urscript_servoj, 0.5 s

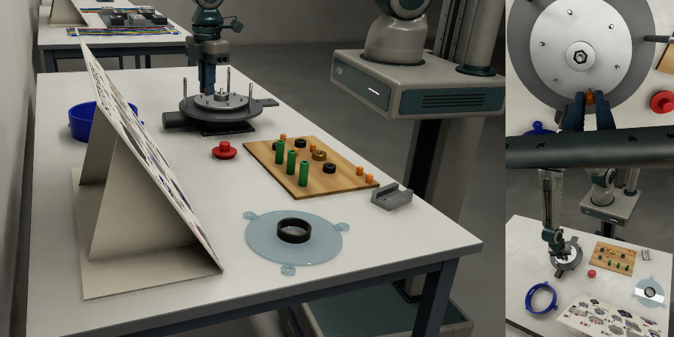R joints 8 39 7 110 -8 31 -25, 538 -22 108, -1 0 -100, -49 87 0, 13. Torso joints 611. Base. Camera 724 1112 431, -24 -87 -42, -97 25 4
servoj([0.1397, 0.6843, 0.1184, 1.9257, -0.1436, 0.5465, -0.4332])
rq_move(226)
set_torso([0.611])
set_base([0.000, 0.000, 0.0000])

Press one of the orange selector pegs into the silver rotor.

servoj([0.1368, 0.6863, 0.1157, 1.9291, -0.1456, 0.5380, -0.4306])
rq_move(254)
set_base([0.000, 0.000, 0.0002])
